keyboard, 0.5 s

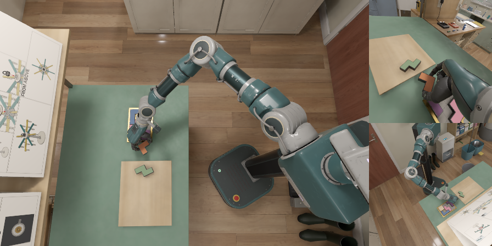R -183 1107 171, 21 93 -30, -83 0 -56, 31, tips 15 15 124, 15 77 125, 6 45 63, -10 42 56, -22 42 51. Base. Camera 1172, 0 97 24, 100 0 0

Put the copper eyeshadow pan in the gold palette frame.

> a33 f1 w43 e19 x15
